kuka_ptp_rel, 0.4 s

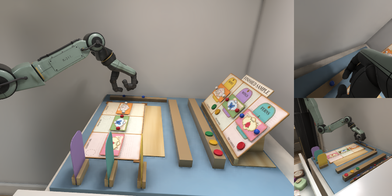R joints -17 10 106 -8 -77 11, 618 160 61, 3 0 -100, 99 10 3, 7, tips 22 38 128, 24 75 131, 8 52 89, -13 49 79. Torso joints 616. Camera 440 -684 378, 30 88 -37, 95 -31 4

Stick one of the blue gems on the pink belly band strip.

PTP_REL {A1 -0.57, A2 0.36, A3 -0.58, A4 -0.52, A5 -0.06, A6 0.48}
GRIP(6.7)
